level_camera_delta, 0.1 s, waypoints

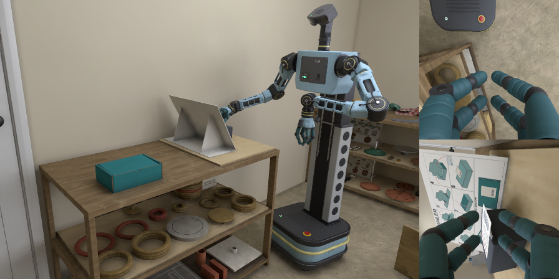R 59 463 2031, -59 25 -77, 12 97 22, 24, tips 19 -20 131, 19 20 131, -19 20 131, -19 -20 131. L 502 473 1585, 0 100 0, 48 0 -88, 4, tips 19 10 131, 19 -10 131, -19 -10 131, -19 10 131. Base. Camera 565, 1 28 96, 100 -2 0

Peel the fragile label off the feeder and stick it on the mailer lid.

R482514473479501515499t500500500i500500500m500500500r500500500 L500501501501500500501i500500500m500500500r500500500 B500500500
